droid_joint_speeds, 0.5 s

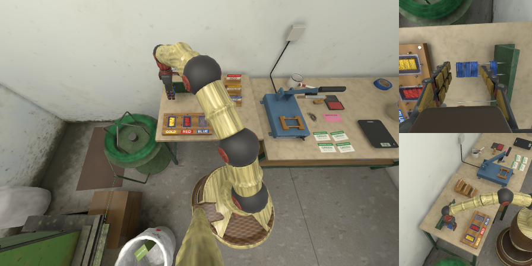R joints -25 38 17 61 0 62 -60, 706 312 902, 1 0 -100, 100 -9 1, 66. Torso joints 138. Base. Camera 41 189 1608, 43 -5 -90, -10 -99 0

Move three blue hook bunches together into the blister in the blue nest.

[0.00, 0.00, 0.00, 0.00, 0.00, 0.00, 0.00, 0.65, 0.000, 0.000, 0.000, 0.000]
